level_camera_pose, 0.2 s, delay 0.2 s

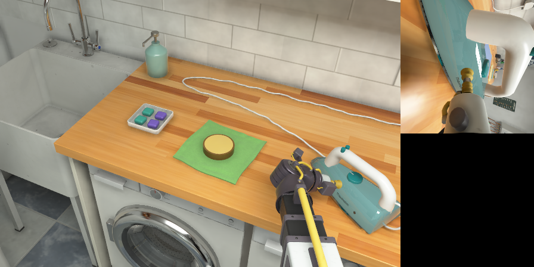R 386 813 752, 85 45 28, 39 -89 24, 0. Camera 867, 1 65 76, 100 -1 0
R597703438585545528539411524000

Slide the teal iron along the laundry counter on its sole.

R599703437585546528540411524000
